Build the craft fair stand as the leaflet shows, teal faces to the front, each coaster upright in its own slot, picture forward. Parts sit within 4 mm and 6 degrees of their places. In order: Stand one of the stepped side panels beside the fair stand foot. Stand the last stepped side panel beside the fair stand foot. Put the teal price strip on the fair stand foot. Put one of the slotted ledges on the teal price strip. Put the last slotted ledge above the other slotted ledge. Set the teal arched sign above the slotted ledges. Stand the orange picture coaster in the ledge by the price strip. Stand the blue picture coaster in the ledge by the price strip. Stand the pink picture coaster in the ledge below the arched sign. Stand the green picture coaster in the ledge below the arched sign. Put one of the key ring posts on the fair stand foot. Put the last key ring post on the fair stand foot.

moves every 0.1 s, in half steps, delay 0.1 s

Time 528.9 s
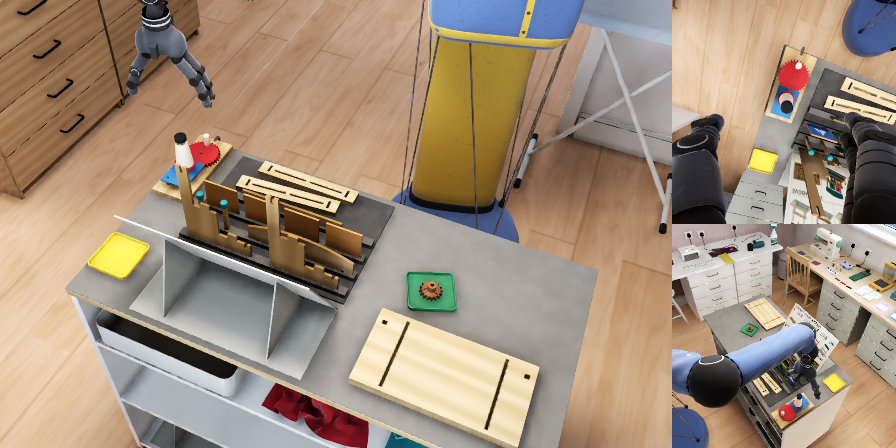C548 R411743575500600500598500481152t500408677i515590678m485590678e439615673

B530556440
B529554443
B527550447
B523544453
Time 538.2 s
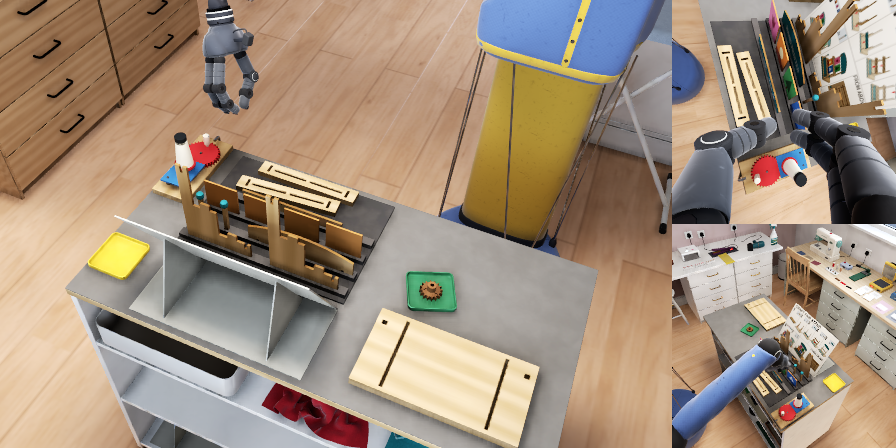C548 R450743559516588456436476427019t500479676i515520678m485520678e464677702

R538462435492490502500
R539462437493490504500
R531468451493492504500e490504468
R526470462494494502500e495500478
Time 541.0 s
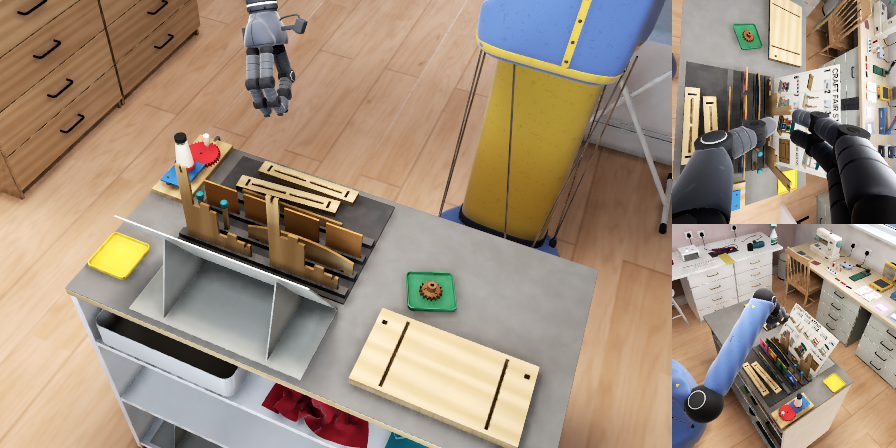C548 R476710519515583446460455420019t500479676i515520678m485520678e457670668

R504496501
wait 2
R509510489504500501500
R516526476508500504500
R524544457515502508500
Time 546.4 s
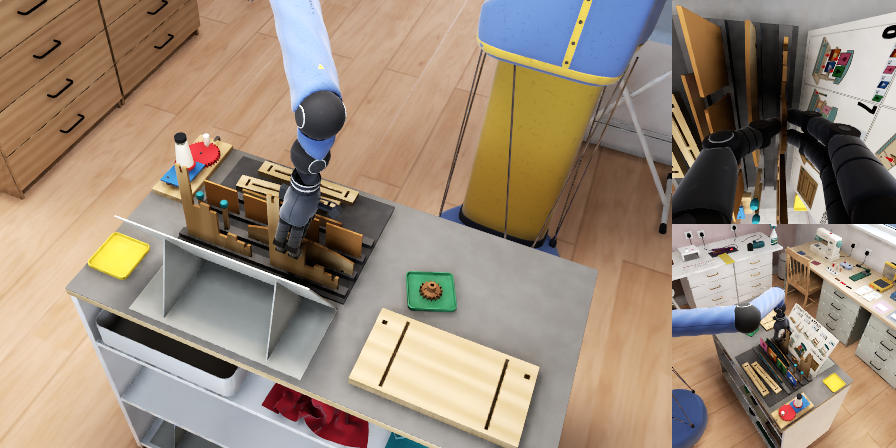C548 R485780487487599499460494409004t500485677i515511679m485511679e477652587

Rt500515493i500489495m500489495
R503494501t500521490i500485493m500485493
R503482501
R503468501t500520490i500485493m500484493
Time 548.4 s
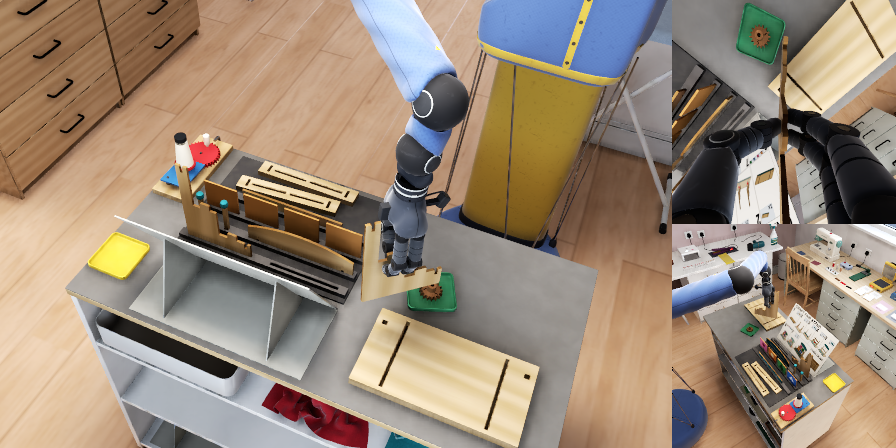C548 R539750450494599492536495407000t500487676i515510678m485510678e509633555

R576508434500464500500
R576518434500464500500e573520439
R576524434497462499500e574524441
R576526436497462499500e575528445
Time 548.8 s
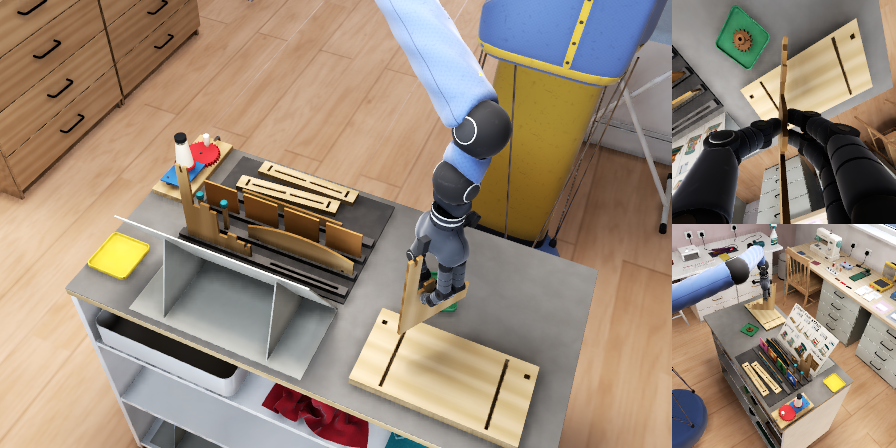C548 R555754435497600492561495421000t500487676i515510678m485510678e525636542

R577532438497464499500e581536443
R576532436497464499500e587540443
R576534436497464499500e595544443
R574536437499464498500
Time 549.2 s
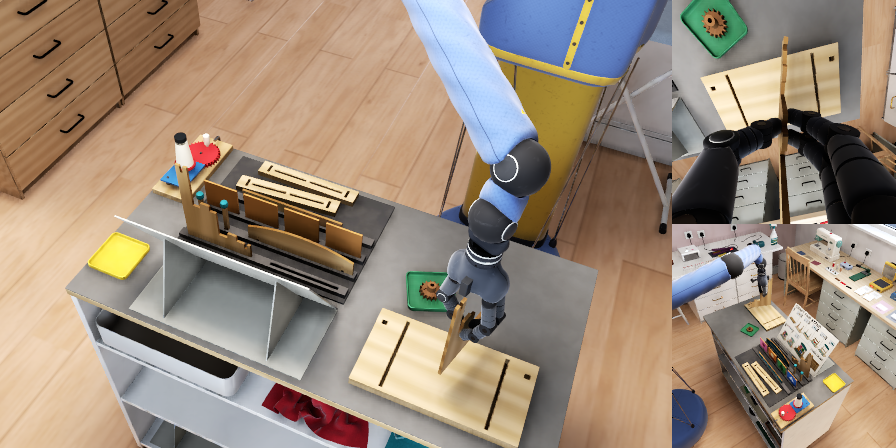C548 R574764419502600492582494444000t500487676i515510678m485510678e544643531

R570536442497466499500
R562536449497470499500
R547530462498482501500
R532522475e556556478
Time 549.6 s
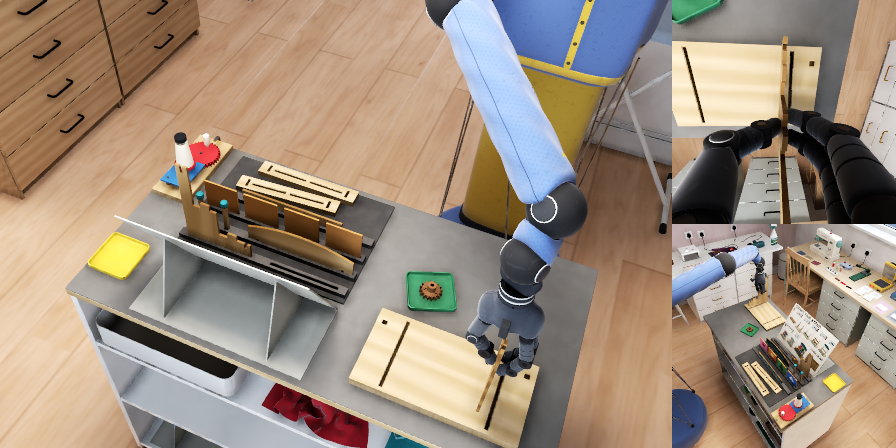C548 R585771409504600492591493459000t500487676i515510678m485510678e563653523

R517516488e536546487
R510514497498500501500e520534491
R504506501
hold
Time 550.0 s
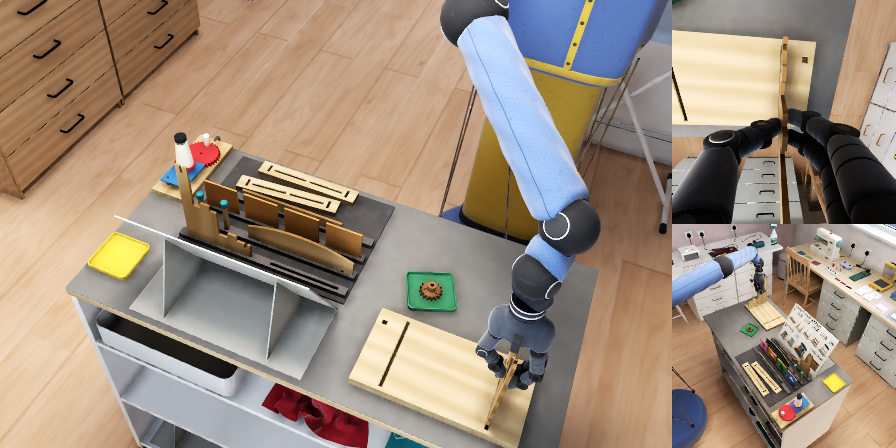C548 R588774407504600492591493460000t500487676i515510678m485510678e566658521

hold
hold
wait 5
R499498504
hold
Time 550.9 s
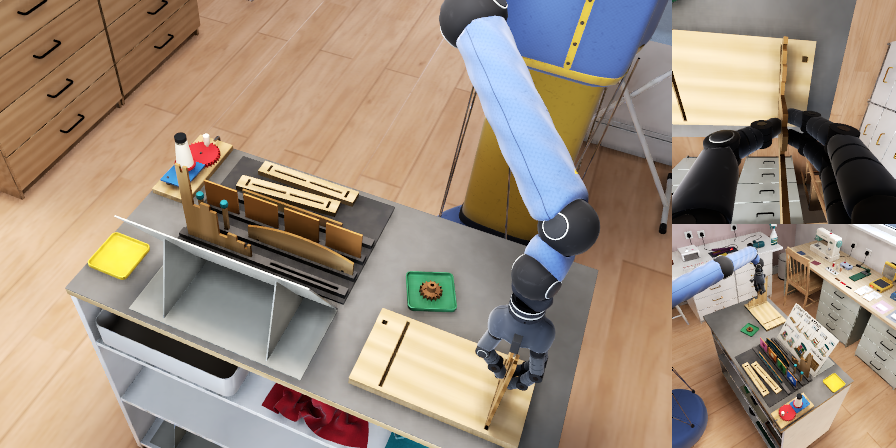C548 R588774407504600491591493460000t500487676i515510678m485510678e566658521

hold
hold
R503500501
R503504501
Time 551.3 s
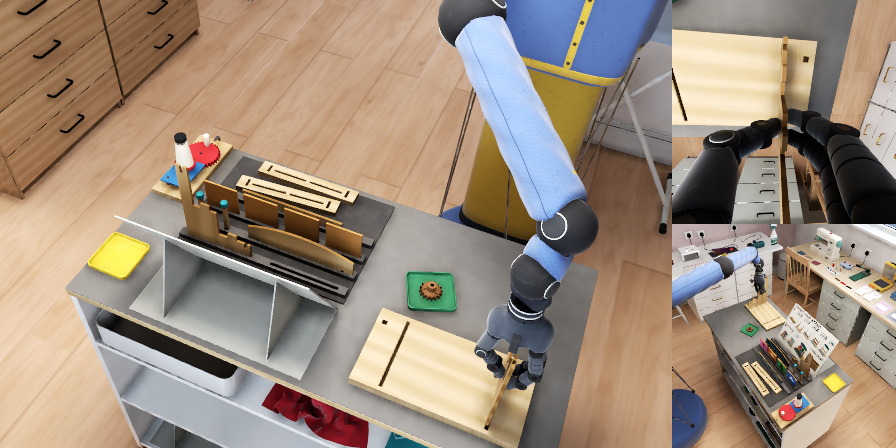C548 R587774407504600491591493460000t500487676i515510678m485510678e566658521

R503508501500498500500
R503508501
R503508501
R503508503502500499500
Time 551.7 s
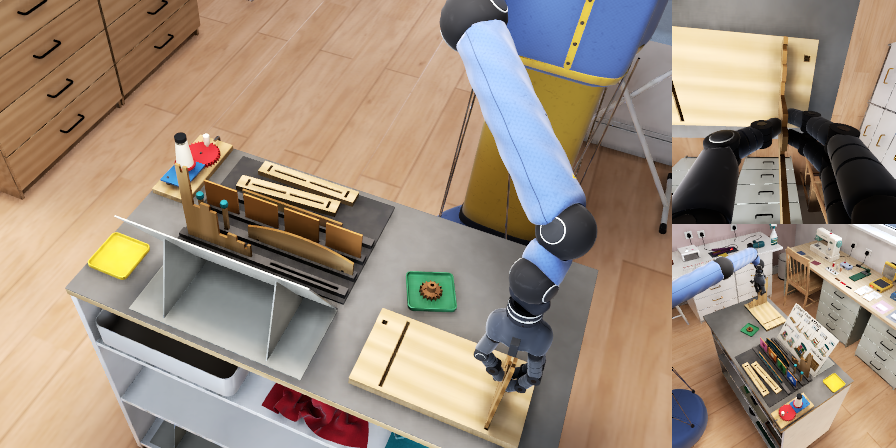C548 R587777407504600492592493460000t500487676i515510678m485510678e567660521

R501508504
R501506502
R499502498
R499500498498500501500
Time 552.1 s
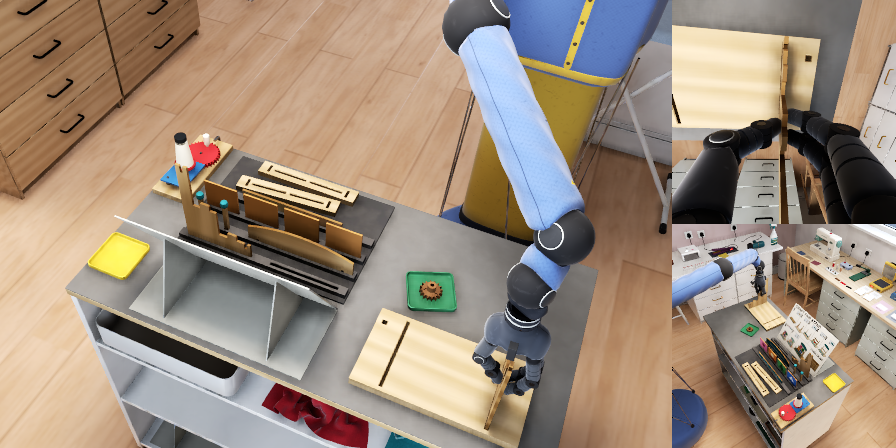C548 R587779406504600493592493460000t500487676i515510678m485510678e568662520

R501502502497500503500
R502502508495500504500
R506502511492500502500
R506502511492500502500
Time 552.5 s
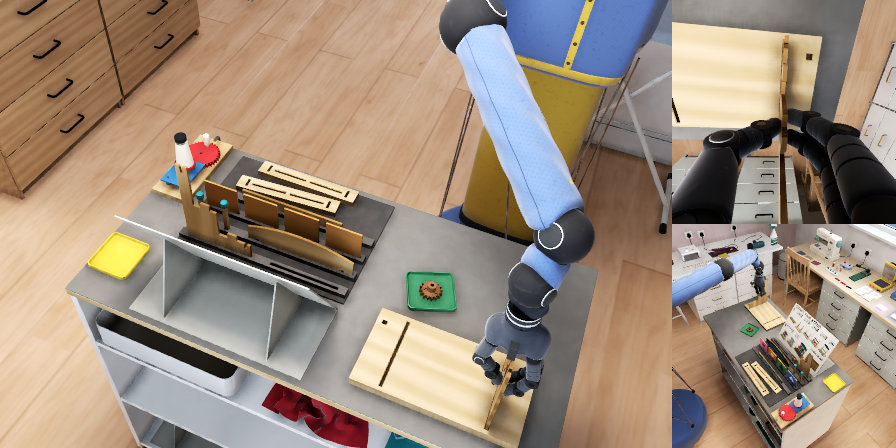C548 R587779407503599489592493460000t500487676i515510678m485510678e564661522

R505502509
R504504505498500501500
R503504503
R503506503498500501500
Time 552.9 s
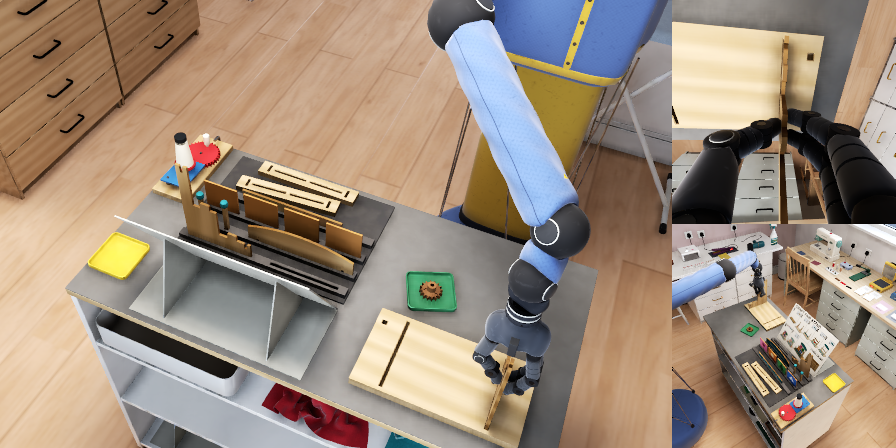C548 R588781408502599487592493460000t500487676i515510678m485510678e561661522

R503504503
R503504503
R503502503
hold
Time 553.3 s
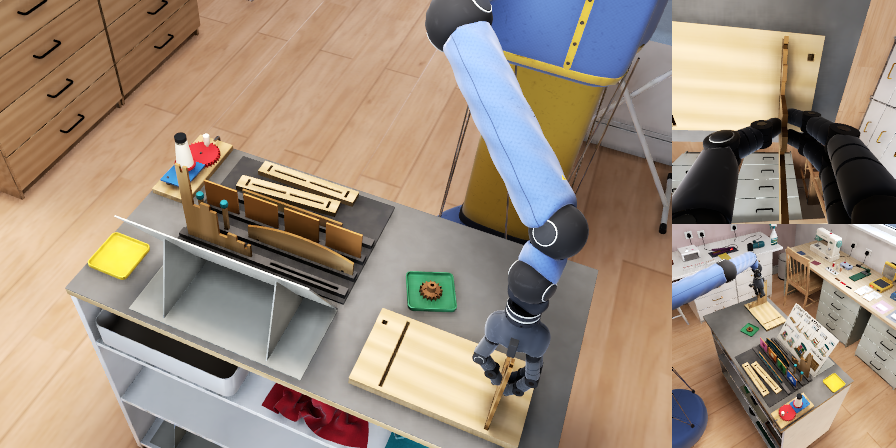C548 R588782408502599486592493461000t500487676i515510678m485510678e560661522

hold
hold
hold
R503496501
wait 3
Rt500512495i500491496m500491496
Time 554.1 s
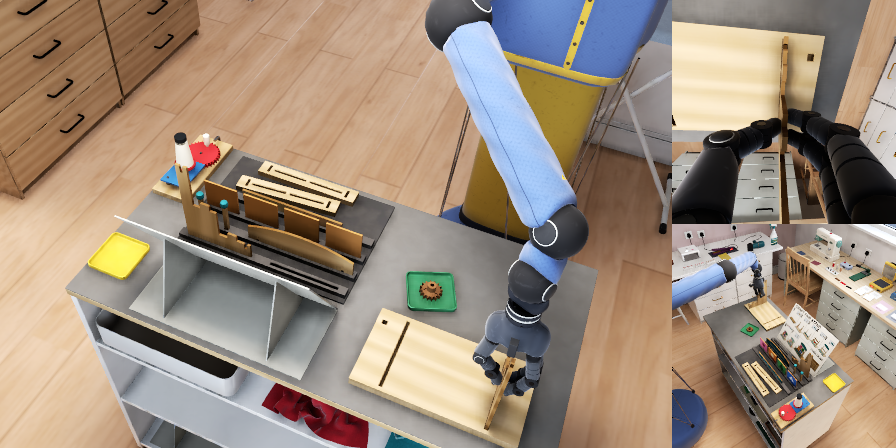C548 R588782408502599486592493461003t500486676i515511678m485511678e560661522

Rt500502499i500498499m500498499
Rt500499500i500501500m500501500
Rt500497500i500502500m500502500
Rt500497500i500503500m500503500
Rt500494500i500508500m500508500
Rt500493500m500508500
Rt500496500i500506500
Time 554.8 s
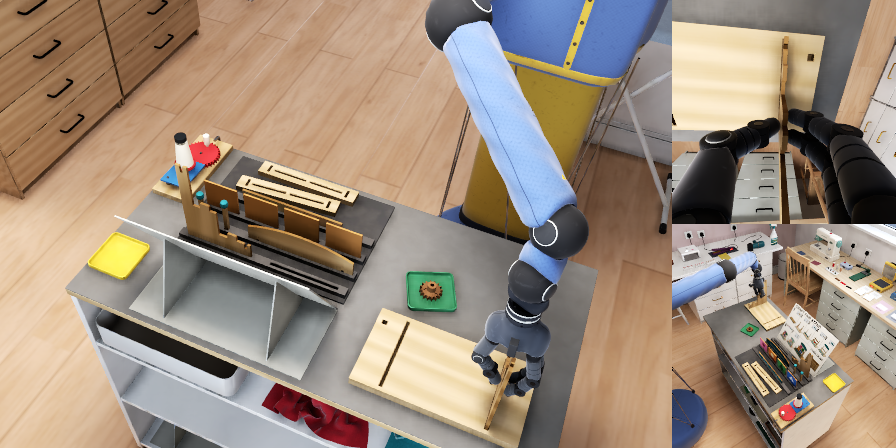C548 R588782408502599486592493461012t500481676i515516678m485516678e560661522

R503498503
hold
R501492502
R501474502
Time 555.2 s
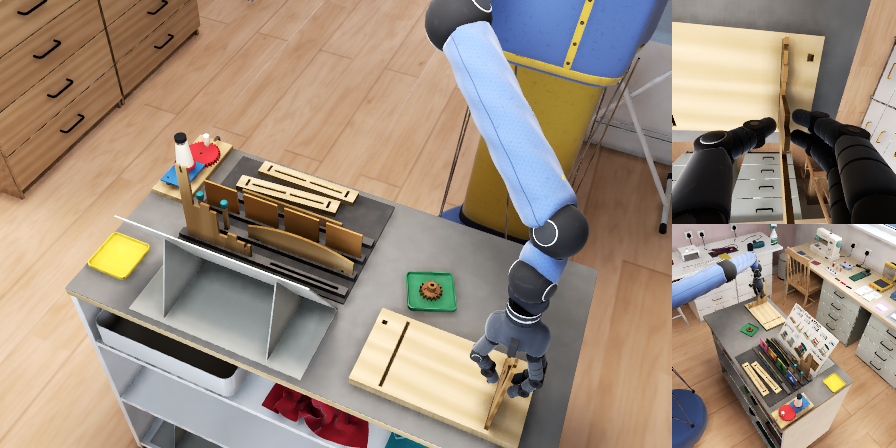C548 R588782408502599486592493461019t500478676i515520678m485520678e560661522

R501450504
R499428509
R495420518
R486430528500502500500
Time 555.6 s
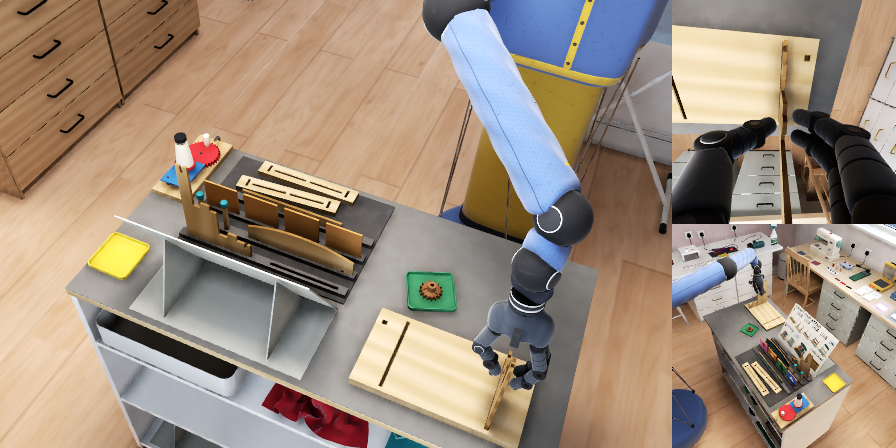C548 R587768410502599486592493461019t500478676i515520678m485520678e556651525

R468452539502506499500e460466519
R445468551502514499500e439472527
R426476557502520499500e422480537
R416480560502524499500e420486540
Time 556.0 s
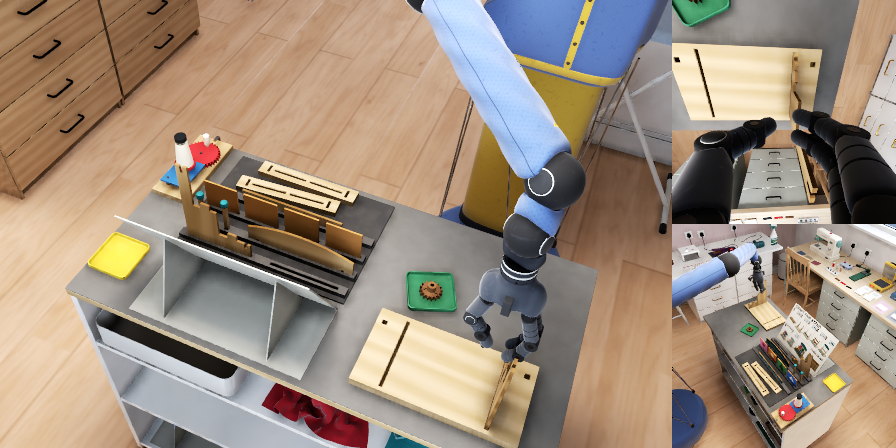C548 R575760419500599486587493452019t500478676i515520678m485520678e540643532

R414484561502524499500
R416484558502526499500
R416486558503526501500
R416488558503526501500e437494545
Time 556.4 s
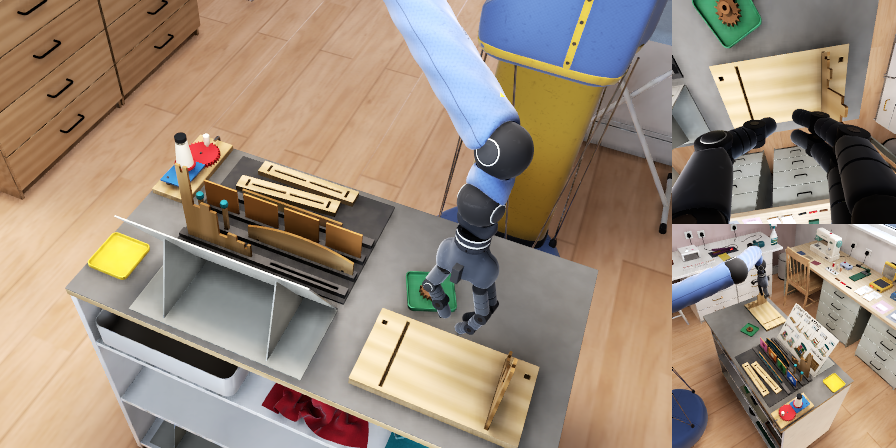C548 R558757430498599486578493438019t500478676i515520678m485520678e522640543

R413488557500526500500e439494545
R413488557500526500500e438498549
R411488557503526501500e444502547
R413488557503526501500e447504546
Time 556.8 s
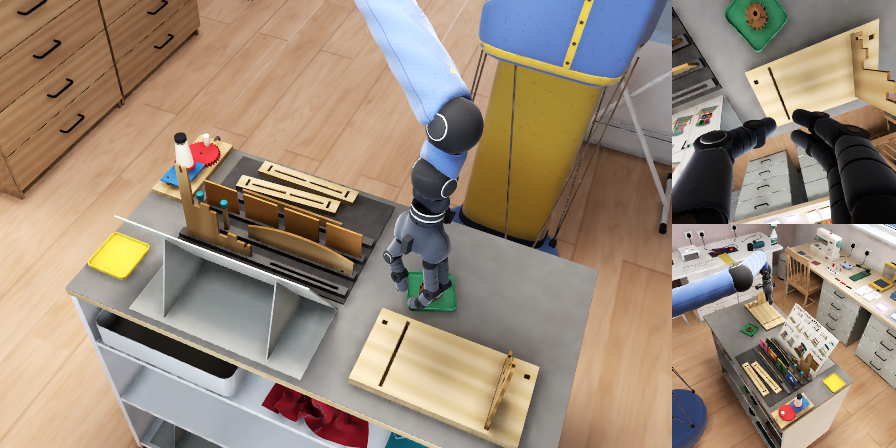C548 R538755443495599486564493424019t500478676i515520678m485520678e507638555

R415488556502526499500e448504548
R416488558500528500500e449500552
R416490558501528502500
R414490559501528502500
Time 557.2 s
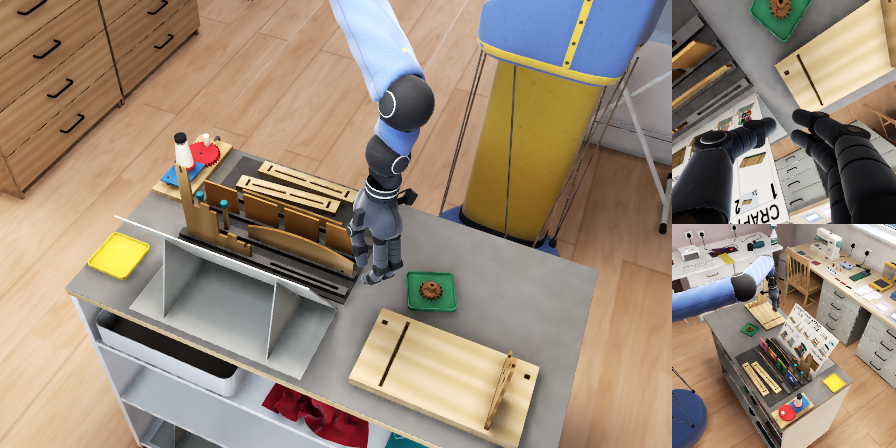C548 R518753455492599488547493412019t500478676i515520678m485520678e494637568

R416492558502528499500
R416492560502528499500e461504550
R416496560501528502500e465500549
R416500560501528502500
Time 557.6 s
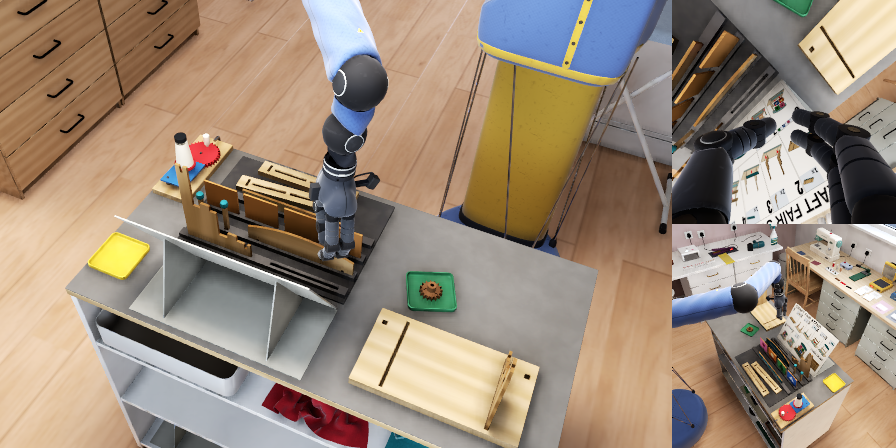C548 R498752468490599490527493404019t500478676i515520678m485520678e484637581

R416506560503528501500
R416508560502528499500
R417510557500530500500e469518548
R416512560501530502500e474514544
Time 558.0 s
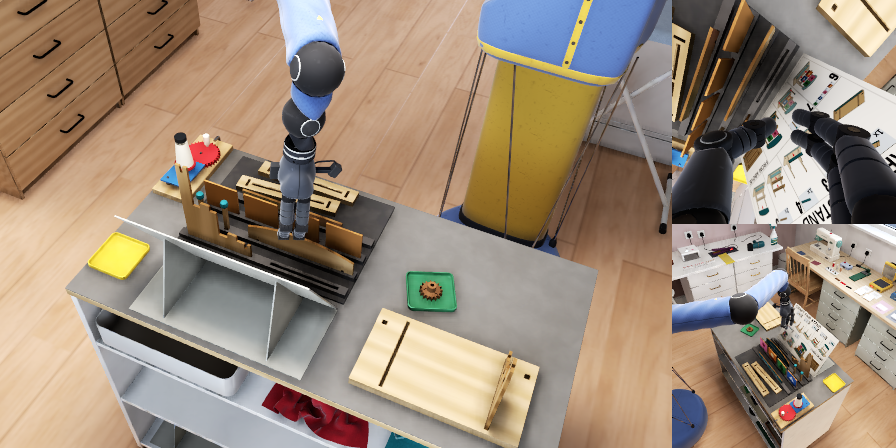C548 R476755482488599493503493400019t500478676i515520678m485520678e476640593

R418510559501528502500e475516541
R418512559501530502500e477520539
R416516560501530502500e478520538
R416518558501530502500
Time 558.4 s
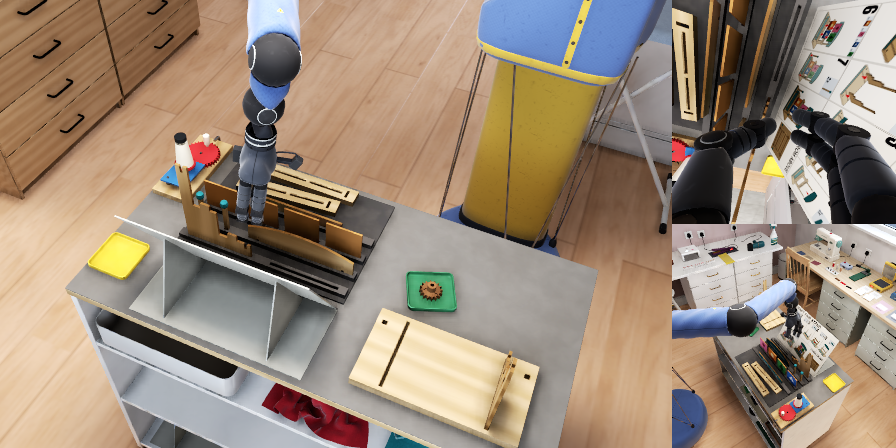C548 R457758495487599496480493402019t500478676i515520678m485520678e470643604

R419516557500530500500
R426518553500526500500
R437518545501520502500
R454516533501512502500e494514508
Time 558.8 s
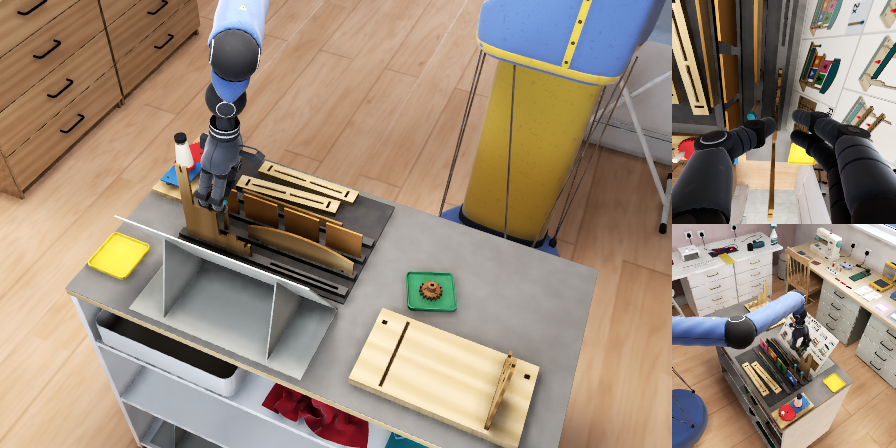C548 R442762505487599499463494407019t500478676i515520678m485520678e466648611

R473512521
R485508513
R494508508
R499502504
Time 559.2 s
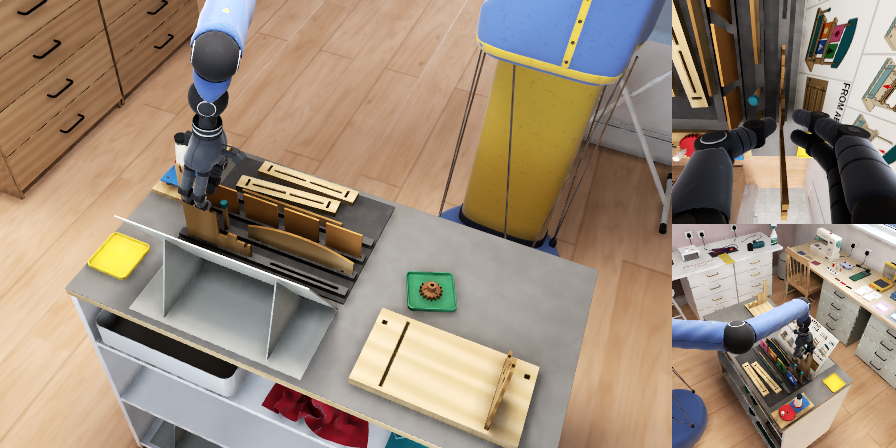C548 R435766509486599499460494409019t500478676i515520678m485520678e466649613

hold
R503496501
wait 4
R504496501
R506494500
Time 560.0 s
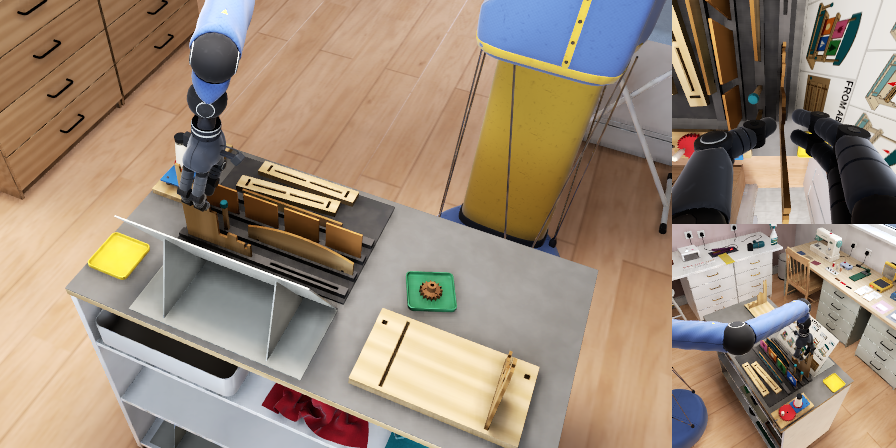C548 R435766509486599499460494409019t500478676i515520678m485520678e465649613

hold
hold
hold
R502512499
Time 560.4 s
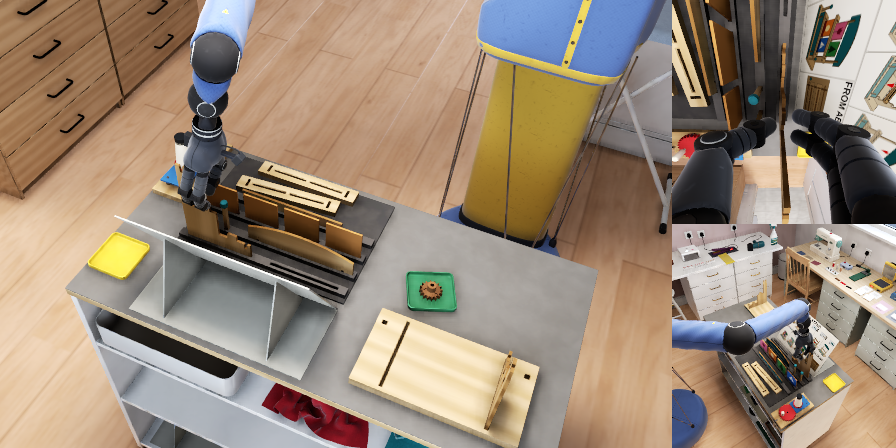C548 R435766509486599499460494409019t500478676i515520678m485520678e465649613

R502528499
R503538501
R503540501
R503534501
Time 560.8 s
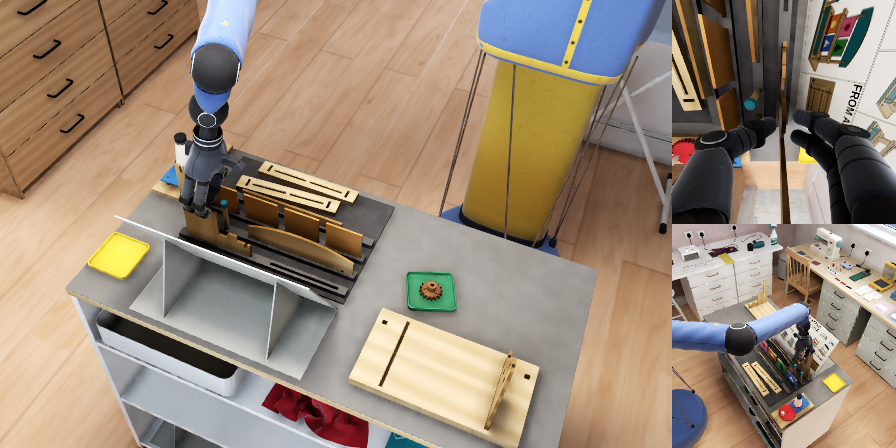C548 R435775509486599500460494409019t500478676i515520678m485520678e465654612

R503528503
R503518503
R503512501e504506486
Re503504491
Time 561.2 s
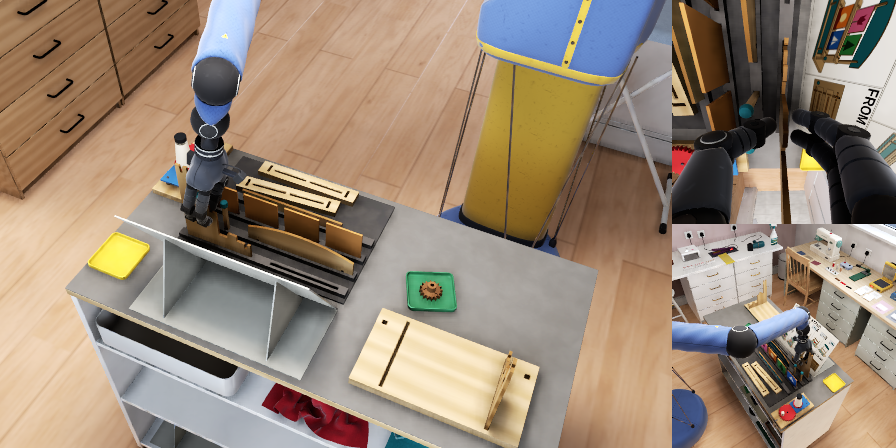C548 R435780509486599499460494409019t500478676i515520678m485520678e465656611

R504498501
hold
Rt500503500i500496500m500496500
Rt500504500i500495500m500495500
Rm500495500
